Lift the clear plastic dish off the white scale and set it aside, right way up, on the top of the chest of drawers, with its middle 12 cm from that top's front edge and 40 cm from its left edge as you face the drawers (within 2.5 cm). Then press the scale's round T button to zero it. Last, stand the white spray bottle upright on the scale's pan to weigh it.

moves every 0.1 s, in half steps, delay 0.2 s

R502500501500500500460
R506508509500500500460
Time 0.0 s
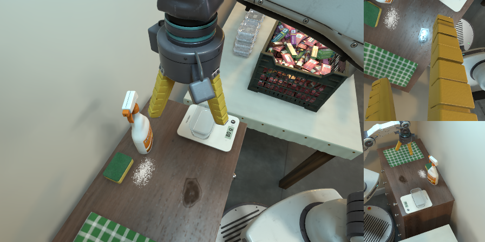C555 R504568312500600500593500537101e561527283

R512522518502498501460
R519540532501496503500
R526558544502494504460
R530570552502492504460
R532574556504492505464
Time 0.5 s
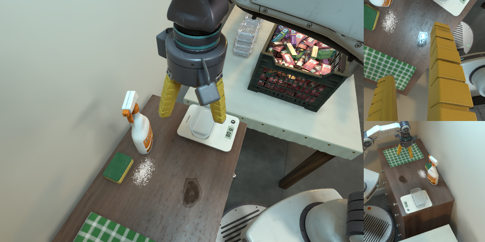C555 R507574316499600501592501539086e563526283

R533576558504492505500
R533578558504492505500
R533578558505490503500
R534576557505490503500
R534576557505492503500
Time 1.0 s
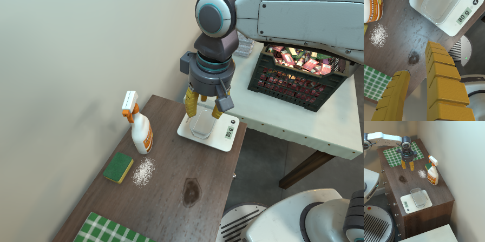C555 R515595331496600504589502546047e569525286

R533576558505492503500
R535578560506490502500
R535578560508490503500
R534578557508490503500
R534576554506492502500
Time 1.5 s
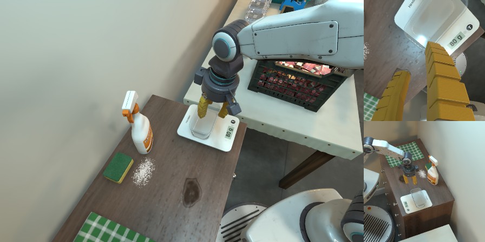C555 R524616346493599508584501554047e568528294

R530570549504492501500
R524562540
R518548527503498499500
R513534516
R508518510
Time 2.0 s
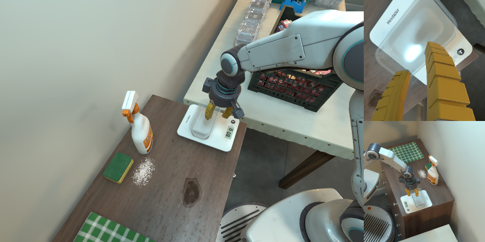C555 R530634358492599511581500559047e566534306

R504508505
hold
hold
hold
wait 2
R502498501
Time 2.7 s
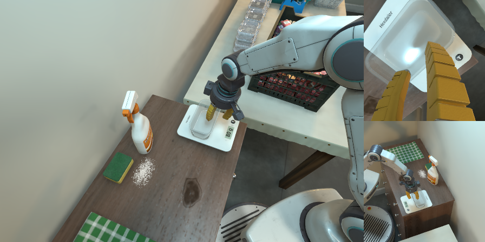C555 R532638359492599512580499559047e566537309

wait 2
R502502501
R500520500
R497538501
R493552500
R493556500500500500483
R499546497
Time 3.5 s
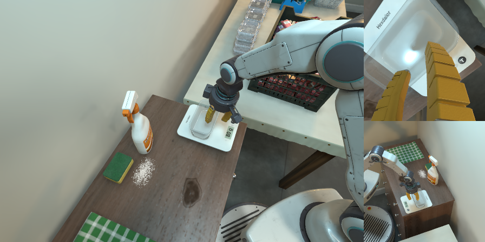C555 R531643360492599512580499559047e565538311

R505530496
R504514498
R503504499
hold
R502498501500500500468
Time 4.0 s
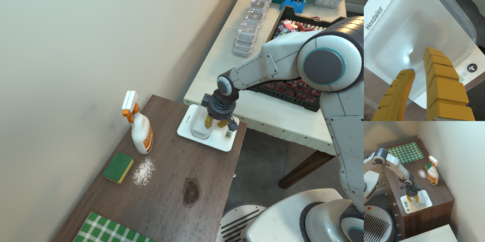C555 R530652359492599512580499559032e561543315

hold
hold
hold
hold
hold
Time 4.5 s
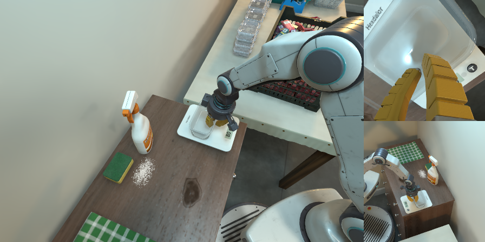C555 R530652359492599512580499559009e561543315

R503498499
R502482501
R502466501
R502460501
R503468499
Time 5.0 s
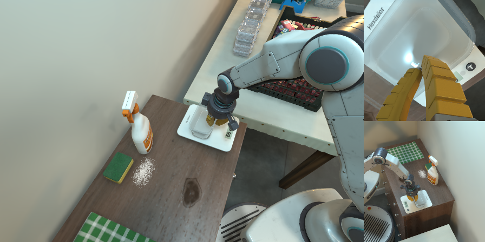C555 R530650359492599512580499559006e562543314

R500480500
hold
hold
hold
hold
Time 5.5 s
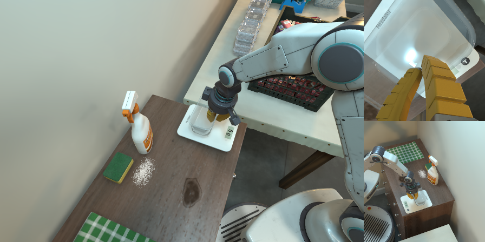C555 R530644359492599512580499559006e564539311

R498500482
R492500461501502503500
R486498438501504503500
R480500419498504503500
R476500407496504502500
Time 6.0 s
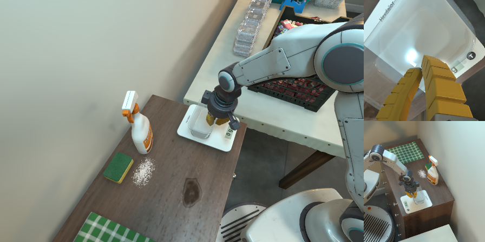C555 R529644354491599512581500559006e563538309

R472500402496504502500
R472500399498502503500
R472500399498500503500
R474500398496498502500
R474500398496498502500
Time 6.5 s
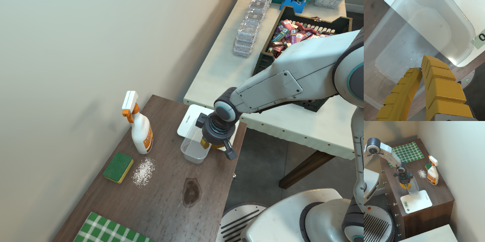C555 R522644329489599510583504556006e561532297

R472500399496496502500
R472500399496496502500
R472504399496496502500
R473508400496494502500
R477520412496494502500
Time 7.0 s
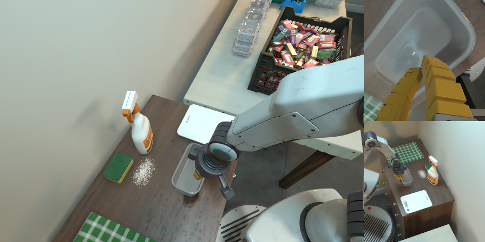C555 R515645303487599507581507558006e557529284

R482530427497496501500
R486538449497498501500
R491540467
R495534482
R498524492500500500536
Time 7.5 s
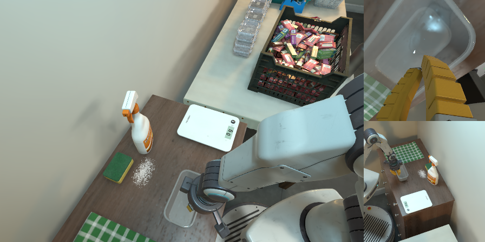C555 R510652284486599504579509561006e550532276

R501512496
hold
R502502501500500500500
hold
hold
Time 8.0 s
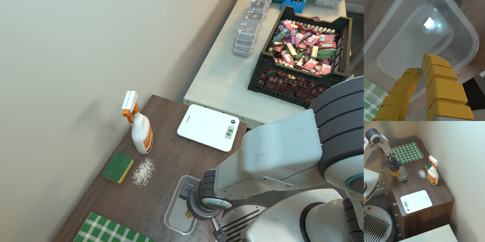C555 R510656282486599503579509561017e545535275

R502500501
hold
hold
hold
R503478502
R505454503500500500460
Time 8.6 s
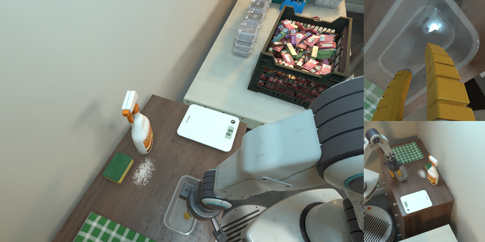C555 R510656282486599503579509561043e545535275

R510426509500502500460
R514416522500506500460
R526440554500516500500
R540476587502526501461
R546502603502532501500
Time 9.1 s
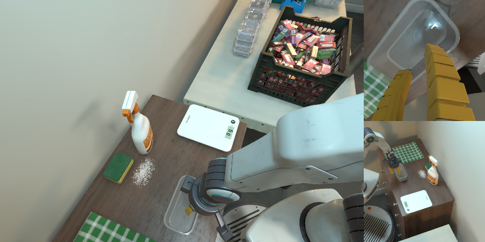C555 R511643284485599504580510559038e557527274

R548510607502532501500
R549512610502532501500
R550512611502532501500
R552512612502532501500
R552512612502530501500
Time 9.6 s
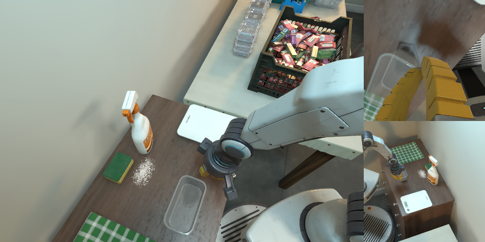C555 R522641308486599509593510536002e563526284

R552512612503528502500
R552512612503528502500
R555512612503526502500
R553514611503524499500
R554516609503522499500
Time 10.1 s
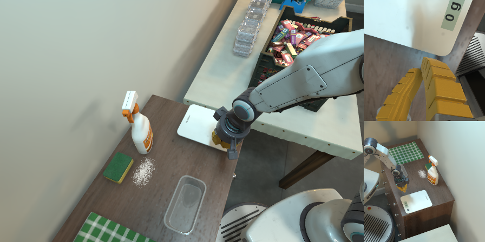C555 R534644335488598514599511510001e567530298

R552520605504518501500
R545530591503514499500
R536538572503508499500
R527536550503504499500
R519528529
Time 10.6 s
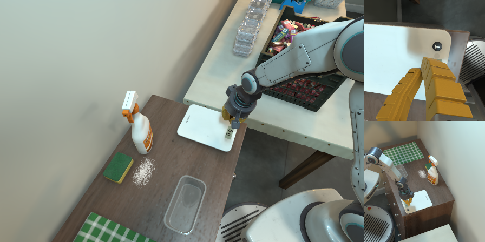C555 R546648362491598518599510492001e571538313

R510516514
hold
hold
hold
R502502501
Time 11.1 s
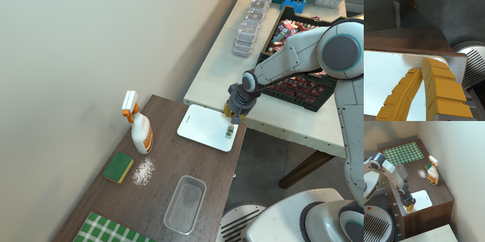C555 R550654369492598519599510491001e572543320

R503506499
R503510499
R503512499
R502510501
R500508500
R500508500
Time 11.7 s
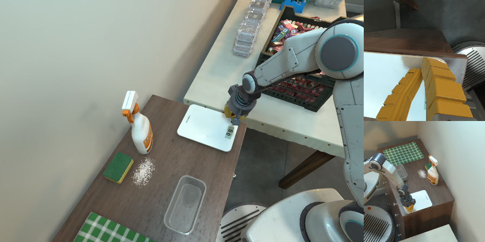C555 R550656369492598519599510491001e571544321

R501508498
R501508498
R501508498
R502500501
hold
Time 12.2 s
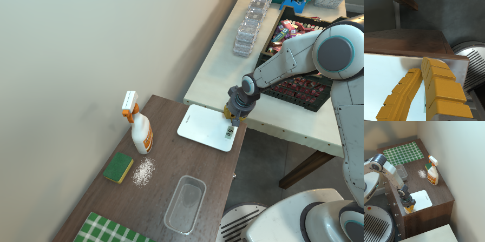C555 R550658369492598519599510491000e571545321

hold
hold
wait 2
R501490498
R501478498
R502468501
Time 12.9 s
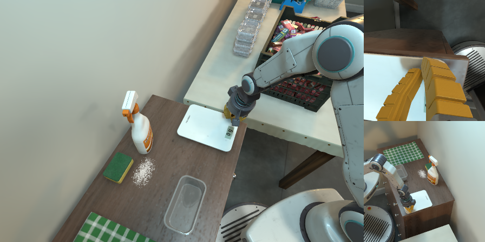C555 R550657369492598519599510491000e571545321

R502464501
R502462501
R502468501
R502480501
hold
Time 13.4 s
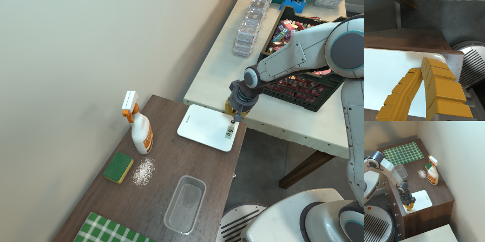C555 R550650369492598519599510491001e573540317

hold
hold
R488484497500500500540
R472466491501500503540
R453442483502498504540
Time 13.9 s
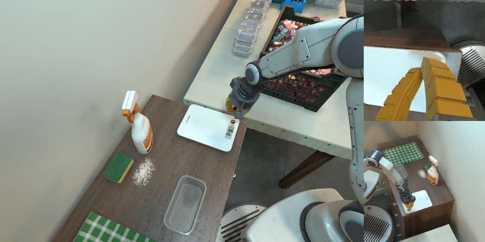C555 R550647369492598519599510491001e573539316

R442428478504498505540
R435418475503498507540
R432418476503498507540
R430416475503498507540
R430416475501498506540
